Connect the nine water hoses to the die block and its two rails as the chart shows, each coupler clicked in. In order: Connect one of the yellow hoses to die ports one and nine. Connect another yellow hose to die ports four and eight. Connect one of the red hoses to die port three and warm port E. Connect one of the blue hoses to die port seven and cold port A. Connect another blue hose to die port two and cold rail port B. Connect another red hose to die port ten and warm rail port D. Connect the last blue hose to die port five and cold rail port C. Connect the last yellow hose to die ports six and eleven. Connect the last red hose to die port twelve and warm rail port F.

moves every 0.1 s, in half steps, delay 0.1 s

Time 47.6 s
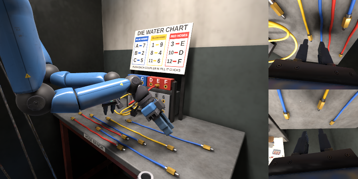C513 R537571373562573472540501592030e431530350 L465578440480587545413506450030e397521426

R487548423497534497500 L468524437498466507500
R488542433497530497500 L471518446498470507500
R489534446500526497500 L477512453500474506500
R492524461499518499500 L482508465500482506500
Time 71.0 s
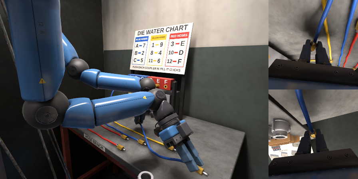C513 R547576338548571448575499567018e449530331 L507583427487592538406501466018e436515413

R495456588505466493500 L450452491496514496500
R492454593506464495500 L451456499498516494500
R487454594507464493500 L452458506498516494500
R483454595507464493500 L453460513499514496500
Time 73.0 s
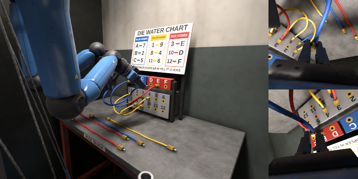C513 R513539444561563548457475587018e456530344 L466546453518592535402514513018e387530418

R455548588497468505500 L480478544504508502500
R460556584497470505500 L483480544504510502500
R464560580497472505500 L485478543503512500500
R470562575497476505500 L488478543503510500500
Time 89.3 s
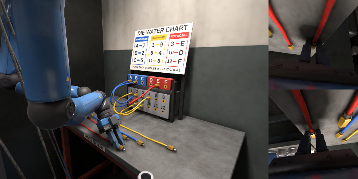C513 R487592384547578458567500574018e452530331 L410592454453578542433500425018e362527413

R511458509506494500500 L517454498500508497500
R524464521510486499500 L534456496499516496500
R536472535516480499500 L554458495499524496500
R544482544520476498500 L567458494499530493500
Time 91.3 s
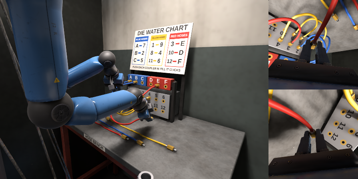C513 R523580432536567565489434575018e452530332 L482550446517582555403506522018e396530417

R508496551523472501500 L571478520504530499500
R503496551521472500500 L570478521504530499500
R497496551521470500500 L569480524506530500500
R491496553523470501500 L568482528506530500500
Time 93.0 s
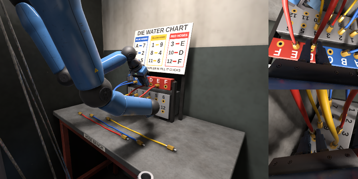C513 R519580463493539592463414534018e473525355 L520541462543577547426500567018e420523423

R513500512 L511502512499502501500
R517500517 L515500516
R515502516 L516500515
R513500515 L513500515
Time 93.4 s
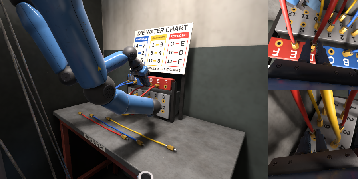C513 R521580465493539592463414534018e476524358 L522541464543577546427500568018e423522424

R511500512 L511498512
R511500509 L509500510
hold
L508500509
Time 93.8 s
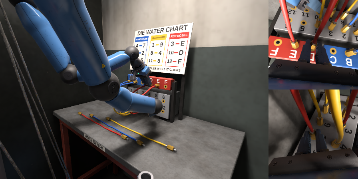C513 R522580467493539592463414534018e479522361 L524541466543578546427500568018e425521425

hold
hold
hold
R511500509
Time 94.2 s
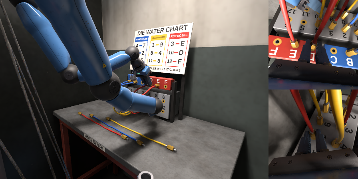C513 R523580468493539592463414534018e479522361 L524541466543578546427500568018e425521425

R517500517
R523500523
R525500526 L505500506
R521500521 L507500507
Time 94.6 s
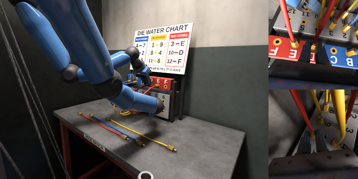C513 R524580469491539592463413533018e481520364 L524542466543578546427500568018e425521426

L509500510
R515500514 L513500515
R511500509 L517500519
R509500508 L521500524
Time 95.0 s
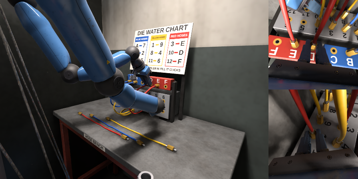C513 R524580469492539592463414534018e482520364 L525541467542578545427500568018e426521426

R508500506 L524500527
L520500522
hold
hold
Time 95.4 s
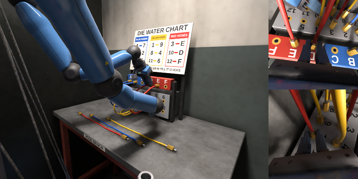C513 R524580469493539592463414534018e481520364 L525541468541579544427500568018e428520427

R504500502 L509500513
R501500499 L501500504
R497500497 L497500500
R496500496 L495500497
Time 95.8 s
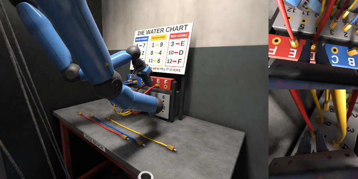C513 R524580469493539592463414534018e480521363 L525541468542578545427501568018e426521426

R496500496 L496500496501500499500
hold
hold
R496500496500500500512 L495500497500500500512
hold
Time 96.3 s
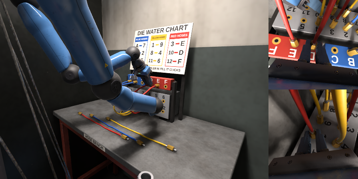C513 R524580469494539592463414534018e479521362 L525541468544577546427501568018e425521426

hold
hold
hold
hold
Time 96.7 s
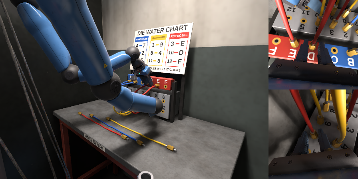C513 R524580468494539592463414534030e479522362 L525541467544577546427501568030e425521426

R501496489 L495492494
R502488469 L487476485
R507486454497504500500 L473462481500496500500
R513490446493510501500 L454456487503488500500
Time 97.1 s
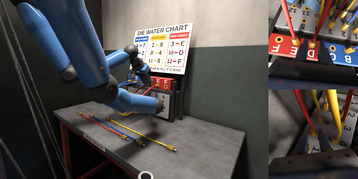C513 R524579464494539592463414535030e477523358 L522538465543578546427501568030e424522425

R517496444487516501500 L436460498503480500500
R516504446480522502500 L420472507503474500500
R514508450477526502500 L411484512503468500500
R513510454477528502500 L410492516503466500500
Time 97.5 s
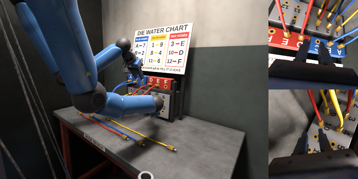C513 R528578452506550586470419549030e469527349 L508530465536576554417500555030e419524423

R510512457476528503500 L413498516503466500500
R507510456476528503500 L414504515504466502500
R505510455476528503500 L413510513504466502500
R501510456476528503500 L414514512503466500500
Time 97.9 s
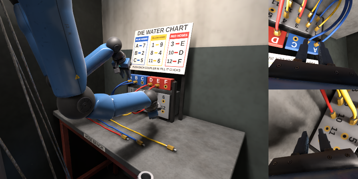C513 R530581442522565573484429568030e462529343 L488530468521575563405499533030e410527421

R498506456476530500500 L417518512503466500500
R495506456476530500500 L420524512503466500500
R494506454476528503500 L424530508500466500500
R493506453476528503500 L429536507500466500500
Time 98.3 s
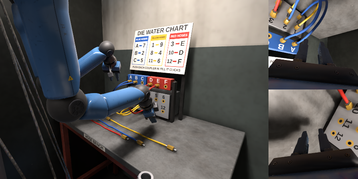C513 R529582430536578550503445583030e457530339 L468536471502574567400499504030e397530420

R490504453477528502500 L435542505500468500500
R487504453476528500500 L440550502499468499500
R482504452474528501500 L445556501499468499500
R479504452476528503500 L450560501499470499500
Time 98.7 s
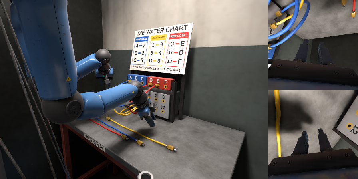C513 R527583421543585530520459589030e456530338 L456545471488574566402500482030e390530419

R479504452476530503500 L453562499499470499500
R477504453476530503500 L456566496499468499500
R474504453476528503500 L459568493497468497500
R472504450476528503500 L462568491496468498500
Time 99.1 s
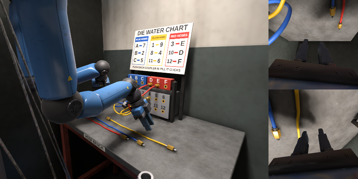C513 R521584410546589504541475588030e455530338 L446560471474575561409501459030e385530418

R470502452474528501500 L465568488496468498500
R467502454474528501500 L467568487496468498500
R467502457477526502500 L471564488496472498500
R472500463481522503500 L477556489497476500500
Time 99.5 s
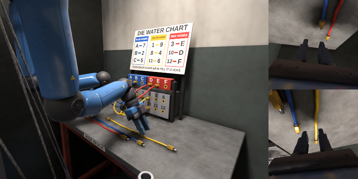C513 R515585399543587478559491580030e456530340 L438575469461577551421501438030e384530417

R478498472486516502500 L481544490497480500500
R483498481490512501500 L488530492497486500500
R489500488493508501500 L493516495499492499500
hold
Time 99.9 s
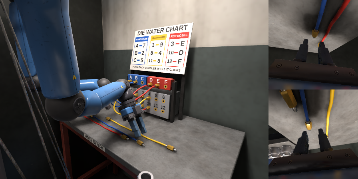C513 R510584394539585465568499573030e456530341 L434584467455578544430500428030e385530418

hold
hold
R495508497500510500500 L503514500
R491514492500518500500 L504526499
R493518495500512500500 L504520499
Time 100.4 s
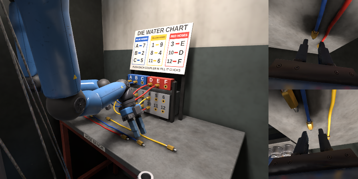C513 R509585393537585462571500571030e456530342 L434585467455578543431500428030e385530418

R497518500 L503508500
R500522500 L501512499
R500524500 L500522500
R500522500 L500522500
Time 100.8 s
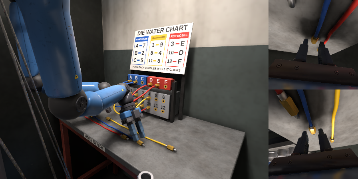C513 R509590393535585460575500567030e457530343 L435590466455578543431500428030e386530418

R500516500 L500514500
hold
L500502500
R499500499500500500470 L499500499500500500470
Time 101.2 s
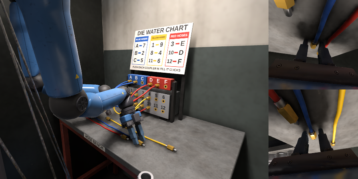C513 R509593393535585460575500567030e457530343 L435593467455578543431500428030e387530418

hold
hold
L500500500
hold
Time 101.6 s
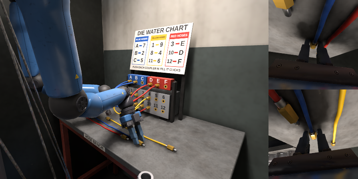C513 R509593393535585460575500567019e457530343 L435593466455578543431500428019e387530418

hold
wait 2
R500478500 L500480500
R500458503501500501500 L501458501500502500500
R506456513507492502500 L508444500500508500500
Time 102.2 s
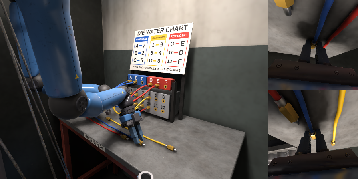C513 R509591393535585460574500567018e457530343 L435591466455578543431500428018e386530418

R511464525513484502500 L517436498501516499500
R518472535518478500500 L524430497503524497500
R525480540523474501500 L528430499504530499500
R526486541524472503500 L530434500504530499500
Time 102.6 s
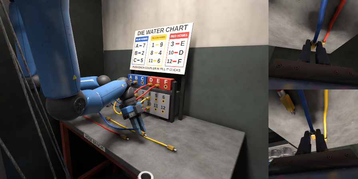C513 R511583398538588472567494574018e456530341 L439577466462578549423502437018e384530417

R524488543524472503500 L530436500503530497500
R523490544524472500500 L531436499503530497500
R522490542524472500500 L536438498503530500500
R522490542524472500500 L537440496503530500500
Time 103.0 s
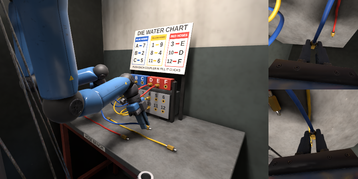C513 R517581407540592497550481585018e456530339 L445563466476578558410505457018e382530417

R522490542524470500500 L539442495503530500500
R520490541524470500500 L539444495503530500500
R519490539524472500500 L541448495503528500500
R519488539524472500500 L546452497503528500500
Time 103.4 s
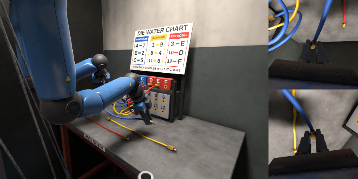C513 R521579417537590523530465589018e455530337 L454550465490576564402505479018e385530418

R518488538524472500500 L547454498503530500500
R516488536524472500500 L550460499501530501500
R516488536524472500500 L554464500501530501500
R515486535523472498500 L557472500501530501500
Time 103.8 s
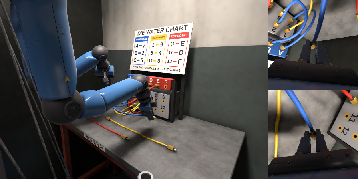C513 R525576425529584546511449586018e456530337 L464540465504575566400504501018e390530418

R512486535523472498500 L558478502501530501500
R509484535524470497500 L559484503500530500500
R508484533524470497500 L558490505500530500500
R505484533523472498500 L559496506500530500500
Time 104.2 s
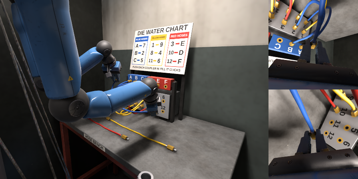C513 R528573434516572568490433574018e461530340 L479534465520575563404503527018e399529420

R504480534523472498500 L559502506499530501500
R501480534523472498500 L559506509499532501500
R499480535524472497500 L557512510499530501500
R495480537524472497500 L557518513500528503500
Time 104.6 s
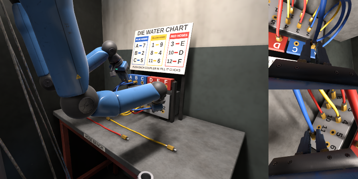C513 R529569441503560580477423559018e465529344 L491535467532576557411502546018e403529421

R491480538523472498500 L553522517500528503500
R489482539518476500500 L546520518499524501500
R488486538514482498500 L536518519499518501500
R497490532509490498500 L529510520499510501500
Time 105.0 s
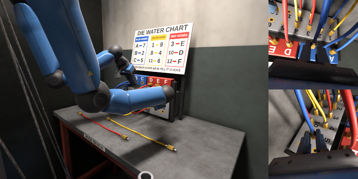C513 R528565449487546588466415540018e473527349 L503539470541577549423501563018e408528424

R506494524504496499500 L520504517500506500500
R505496512 L509500510
L501500501500500500500
R499500499500500500500 L499498499
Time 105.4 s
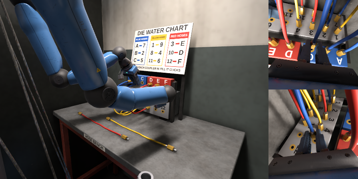C513 R528564455483542589463414534018e477525353 L507541474543577546427500568018e411526426

hold
hold
R508498509500498500500 L507500507
R515498516 L515500516
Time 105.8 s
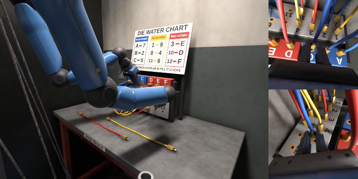C513 R528564455482542589463414534018e478524354 L507541474543577546426500568018e412526426

R517500517 L516500518
R516502515499500501500 L516498515500502500500
R512498513 L511498512
R508500509 L509498510500500500500
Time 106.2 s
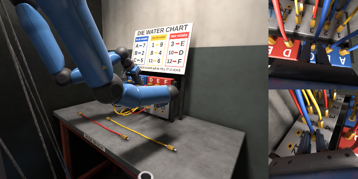C513 R531564458481542589463413533018e482522357 L511541477543578546427500568018e415525427

R508500509
L508500509
hold
hold
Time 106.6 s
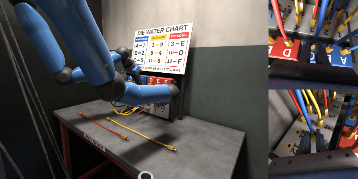C513 R532564459481543588463413534018e483521358 L511541478543578546427500568018e416525428

hold
R503500503
R504500504
R509500510
R516500518
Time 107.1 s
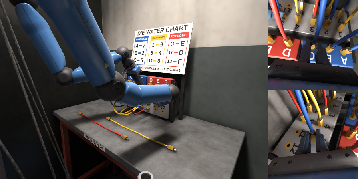C513 R532564459481543588463413534018e483521358 L511541478543578546427500568018e416525428

R520500522
R523500525 L505498506
L507498507
L509500510
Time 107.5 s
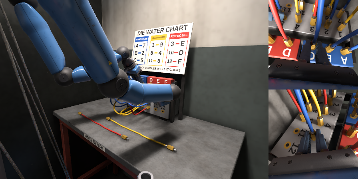C513 R533564461479543588463413534018e486519360 L511541478543578546427500568018e416525428

R513500512 L513502515
R508500509 L519502521
R505500506 L521502524
L521502527
